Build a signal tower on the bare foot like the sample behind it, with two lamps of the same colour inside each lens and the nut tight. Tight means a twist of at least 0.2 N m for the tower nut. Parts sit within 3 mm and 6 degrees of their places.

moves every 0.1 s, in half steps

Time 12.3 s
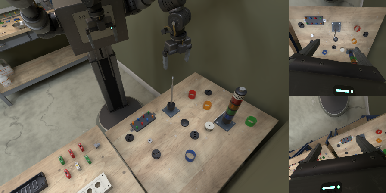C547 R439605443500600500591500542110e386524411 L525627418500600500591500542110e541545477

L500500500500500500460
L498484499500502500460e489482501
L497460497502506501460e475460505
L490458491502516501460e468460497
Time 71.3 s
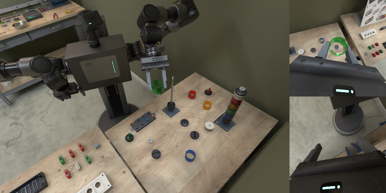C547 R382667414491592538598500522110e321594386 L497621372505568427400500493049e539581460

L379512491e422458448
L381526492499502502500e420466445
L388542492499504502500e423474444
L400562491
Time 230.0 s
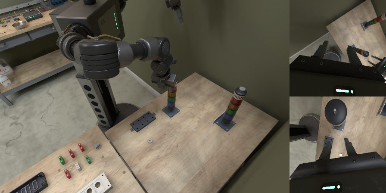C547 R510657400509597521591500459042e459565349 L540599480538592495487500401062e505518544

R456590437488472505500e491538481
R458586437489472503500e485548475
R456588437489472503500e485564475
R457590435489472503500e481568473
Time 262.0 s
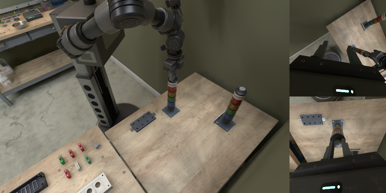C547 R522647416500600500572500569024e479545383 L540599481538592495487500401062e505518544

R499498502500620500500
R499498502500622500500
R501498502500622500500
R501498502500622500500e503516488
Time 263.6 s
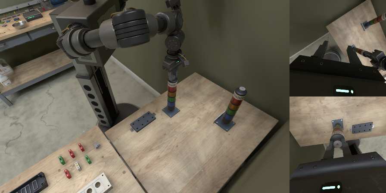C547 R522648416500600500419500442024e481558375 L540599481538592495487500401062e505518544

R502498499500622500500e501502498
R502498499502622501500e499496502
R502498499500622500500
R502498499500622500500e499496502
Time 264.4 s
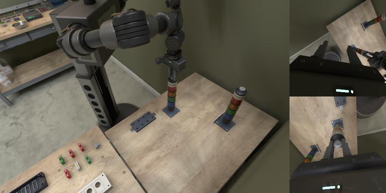C547 R522648416500600500448500586024e482559375 L540599481538592495487499401062e505518544

R500498500502622501500
R500498500502612501500
R500498500502576501500e501510496
hold
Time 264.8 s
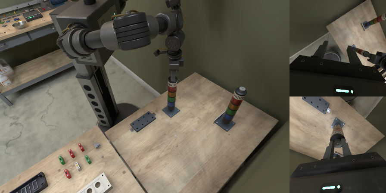C547 R522648416500600500518500598024e482559374 L540599480538592495487500401062e505518544

hold
R500498500500500500500
hold
R500498500500500500510
hold
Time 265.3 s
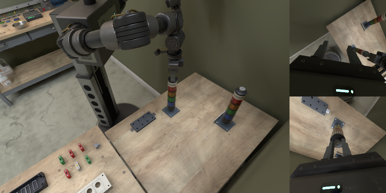C547 R522648416500600500521500598030e482559375 L540599481538592495487499401062e505518544

hold
R500500500
hold
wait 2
R499500502500456500500
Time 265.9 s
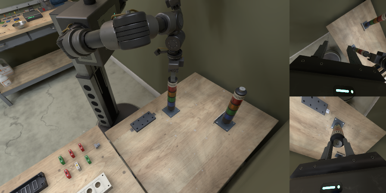C547 R522648416500600500519500598034e482559375 L540599481538592495487499401062e505518544

R499500502500410500500e496486505
R500500500500384500500
R500500500500384500500
R500498500501382498500e496480507
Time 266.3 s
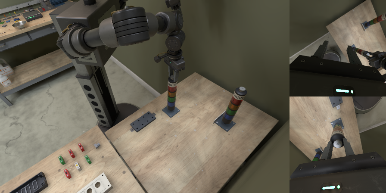C547 R523648416500600500446500584034e481557376 L540599481538592495487499401062e505518544

R500498500501382498500
R498500499500380500500
R498500499500382500500e497480512
R500500500501382498500
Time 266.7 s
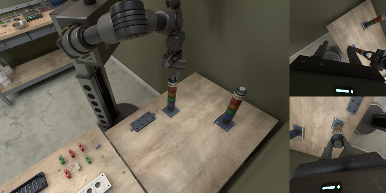C547 R522648416500600501402500519034e481553378 L540599481538592495487500401062e505518544

R500500500499382498500
R499500502498382499500e498480514
R500498500500382500500
R500498500500382500500
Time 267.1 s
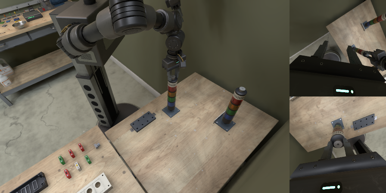C547 R522648416500600500418500442034e480549380 L540599481538592495487499401062e505518544

R500500500501382498500e498496501
R500500500501382498500
R498500499500382500500e501502498
R500500500498382499500
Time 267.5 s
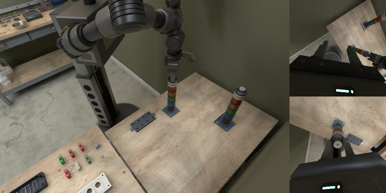C547 R522647416500600500485500401034e480548381 L540599481538592495487500401062e505518544

R499500502500380500500
R500500500500380500500e500500500
R500498500501382498500
R500500500501382498500
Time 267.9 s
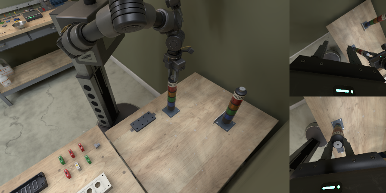C547 R522648416500600500561500420034e480548381 L540599481538592495487499401062e505518544

R500500500500380500500e501504498
R500500500500382500500
R500500500500382500500e499502498
R500500500501382498500e499502498
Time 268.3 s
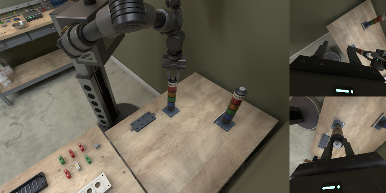C547 R523648416500600500599500489034e480548381 L540599481538592495487499401062e505518544

R498500501500388500500
R498500499500426500500
R500498500500468500500
hold
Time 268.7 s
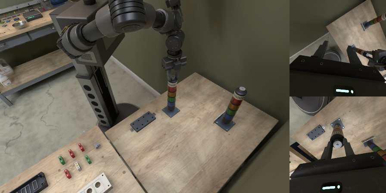C547 R522648416500600500595500532034e480547382 L540599481538592495487499401062e505518544

hold
hold
R498500499500502500466
hold
R500500500
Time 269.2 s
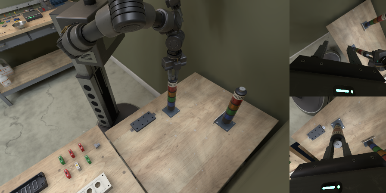C547 R522648416500600500595500531025e480547381 L540599481538592495487500401062e505518544

hold
hold
hold
R502500501500542500500
R502500501500586500500
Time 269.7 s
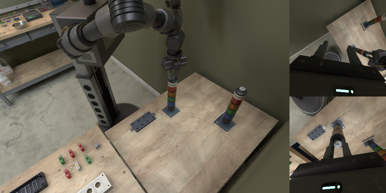C547 R522648416500600500597500524024e480548381 L540599481538592495487499401062e505518544

R502500501500612500500
R502500501500616500500
R502500501500616500500
R502500501500616500500
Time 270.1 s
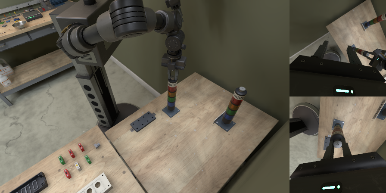C547 R522648416500600500586500450024e480552378 L540599481538592495487500401062e505518544

R502500501500616500500e505516491
R502500501500616500500
R502500501502616501500
R502500501502614501500
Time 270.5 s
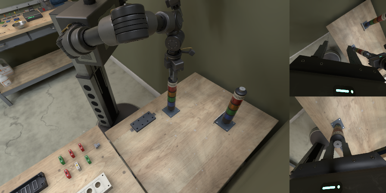C547 R522648416500600500526500403024e481556376 L540599481538592495487499401062e505518544

R502500501502616501500e502516492
R502500501502616501500
R502500501500616500500e501510496
R502500501500616500500e499498502
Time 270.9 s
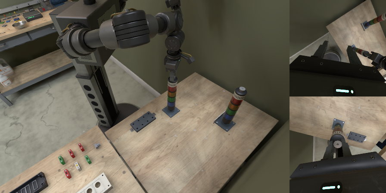C547 R522648416500600500451500413024e482559375 L540599481538592495487499401062e505518544

R502500501502616501500
R502500501502618501500e501504498
R502500501502616501500e499496502
R502500501500614500500
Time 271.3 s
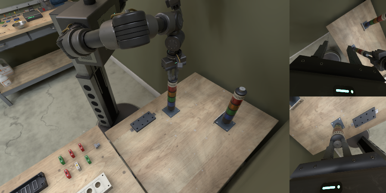C547 R522648416500600500404500473024e481558375 L540599481538592495487500401062e505518544

R502500501500614500500e502504501
R502500501500614500500e500498500
R502500501502616501500e499492504
R502500501502614501500
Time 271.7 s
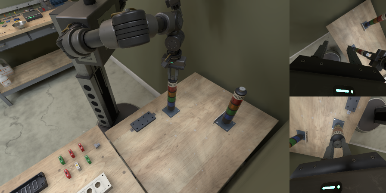C547 R522648416500600500413500549024e481558375 L540599481538592495487499401062e505518544

R502500501502614501500e501506498
R502500501501614502500e499496502
R502500501502614501500
R502500501500606500500e501504498
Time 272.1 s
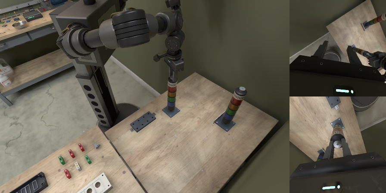C547 R522648416500600500472500596024e482558375 L540599481538592495487499401062e505518544

R502500501500572500500
hold
hold
hold
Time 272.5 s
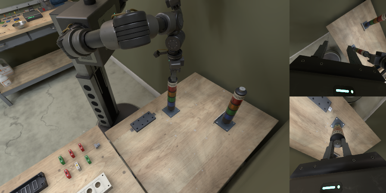C547 R523648416500600500503500600025e482559375 L540599481538592495487500401062e505518544

R498500499500502500520
hold
hold
hold
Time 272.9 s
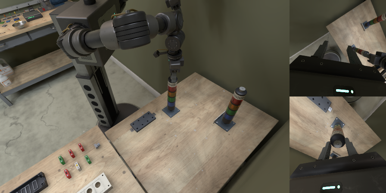C547 R522648416500600500504500600045e482559375 L540599481538592495487499401062e505518544

hold
hold
R500474500
R498446501500498500500e483454508
R478428504501492502500e471432508
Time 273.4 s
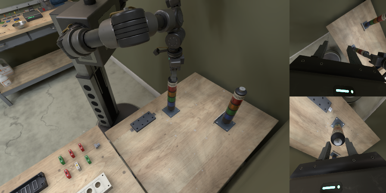C547 R522643416500600500503500600045e480555375 L541599480538592495487500401062e505518544

R452432507500484506500e464434502
R421452508499474510500e464454489
R400478506498466514500e468472482
R389494507497462516500e472482481
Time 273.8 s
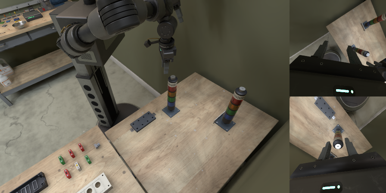C547 R509633418495600499488500599045e473545374 L540599481538592495487499401062e505518544

R392498505497462516500e477484487
R408496506499468512500
R431496507497476510500
R461498505498486506500
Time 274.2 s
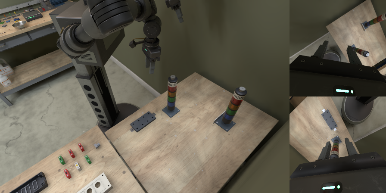C547 R491633419487599495466500594045e469543372 L540599481538592495487499401062e505518544

hold
R498500499
hold
hold
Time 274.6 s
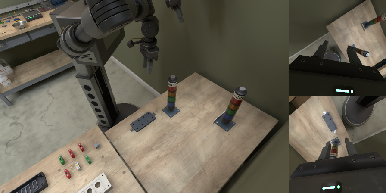C547 R489633419486599495464500593045e469542372 L540599481538592495487499401062e505518544

hold
R500500500
hold
hold
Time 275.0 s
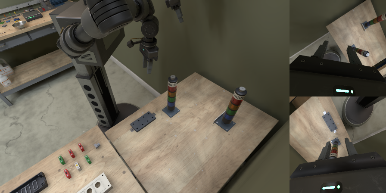C547 R489633419486599495464500593045e469542372 L540599481538592495487499401062e505518544

hold
hold
hold
hold
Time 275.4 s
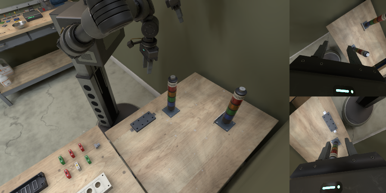C547 R489633419486599495464500593045e469542372 L540599481538592495487500401062e505518544

hold
hold
hold
hold
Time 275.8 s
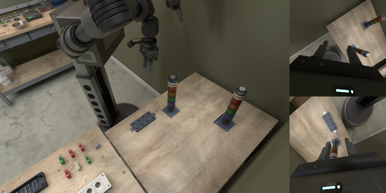C547 R489633419486599495464500593045e469542372 L540599481538592495487499401062e505518544

done
